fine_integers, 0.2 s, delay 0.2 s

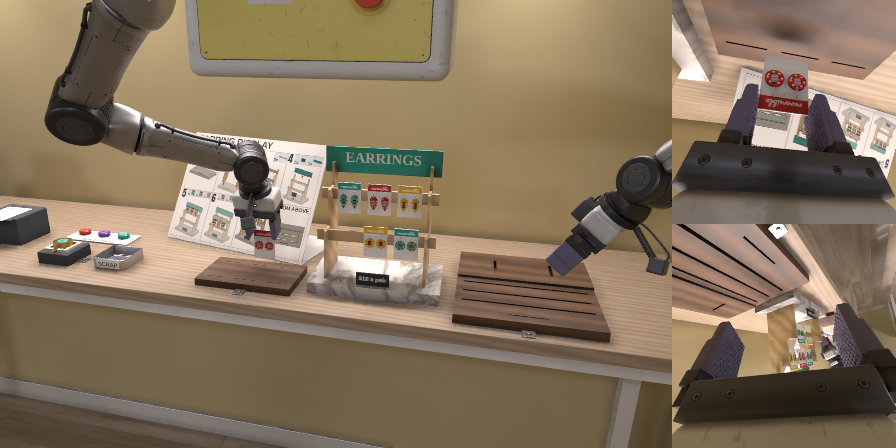R 240 -361 155, 26 52 -82, -89 45 0, 94. L 404 252 91, 33 -1 -95, 2 100 0, 49. Base. Camera -703 -172 508, 92 21 -32, 23 -97 0
24000,-36106,15475,-13556,22051,4342,9388,40449,25231,9107,353,28090,-25,4925,0,0,0

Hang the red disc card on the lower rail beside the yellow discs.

23991,-36150,15487,-13558,22054,4337,9388,35742,17475,12388,236,28009,34,4481,1,-4,0
